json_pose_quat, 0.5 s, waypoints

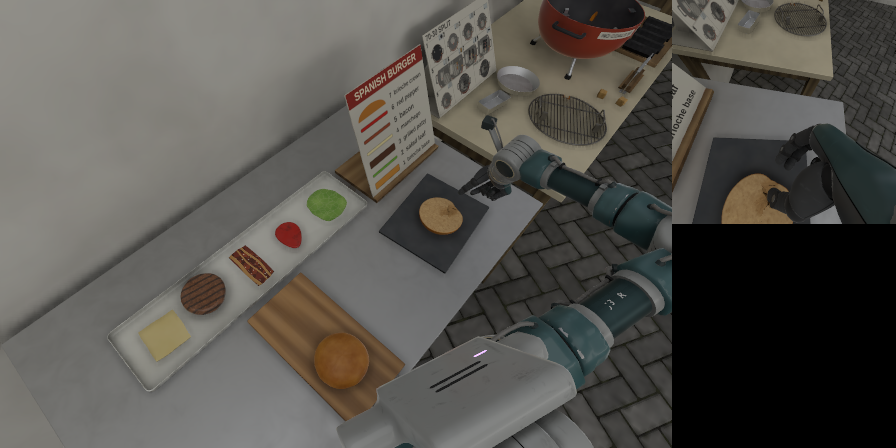R 363 -606 103, 40 29 -87, -16 -91 -38, 30, tips 15 25 124, 24 69 125, 6 69 125, -10 40 66, -22 39 59. Base. Camera 127 94 878, 40 -40 -83, -66 -75 4
{"arm": {"position": [0.363, -0.606, 0.103], "rotation": [0.175, -0.959, 0.117, -0.188], "gripper": 0.030, "thumb": [0.015, 0.025, 0.124], "index": [0.024, 0.069, 0.125], "middle": [0.006, 0.069, 0.125], "ring": [-0.010, 0.040, 0.066], "little": [-0.022, 0.039, 0.059]}, "base": [0.000, 0.000, 0.000]}

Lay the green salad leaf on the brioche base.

{"arm": {"position": [0.367, -0.588, 0.117], "rotation": [0.120, -0.970, 0.108, -0.184], "ring": [-0.010, 0.040, 0.065], "little": [-0.021, 0.039, 0.059]}}
